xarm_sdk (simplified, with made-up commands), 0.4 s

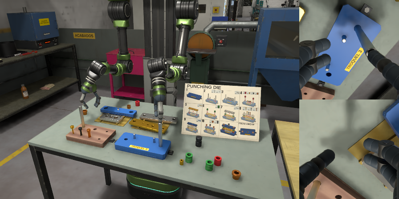R 452 -279 972, 0 0 -100, -77 64 0, 38, tips 0 -28 145, 12 27 147, -12 27 147. L 625 201 1053, 6 2 -100, 92 38 7, 49, tips 0 34 145, 12 -33 147, -12 -32 146. Base. Camera 1504 453 1540, -87 -29 -40, -31 95 -2
right.set_servo_cartesian([452.5, -278.9, 972.5, -179.8, 0.2, -129.7])
right.set_gripper_position(258)
right.move_thumb(0.0, -28.1, 145.0)
right.move_index(11.5, 27.4, 147.2)
right.move_middle(-11.5, 27.2, 146.8)
left.set_servo_cartesian([625.1, 201.3, 1053.1, 176.2, 0.3, 112.2])
left.set_gripper_position(333)
left.move_thumb(0.0, 33.9, 145.1)
left.move_index(11.5, -32.9, 147.0)
left.move_middle(-11.5, -32.2, 146.4)
base.move(0.0, 0.0, 0.0)

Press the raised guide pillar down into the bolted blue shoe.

right.set_servo_cartesian([453.8, -278.5, 972.4, -179.9, 0.1, -129.7])
right.set_gripper_position(257)
right.move_thumb(0.0, -28.4, 145.0)
right.move_index(11.5, 27.2, 147.2)
right.move_middle(-11.5, 26.7, 147.1)
left.set_servo_cartesian([618.3, 200.6, 1030.3, 180.1, 0.1, 112.2])
left.set_gripper_position(321)
left.move_thumb(0.0, 32.3, 146.6)
left.move_index(11.5, -33.2, 147.0)
left.move_middle(-11.5, -32.0, 146.3)
base.move(0.1, -0.1, 0.0)
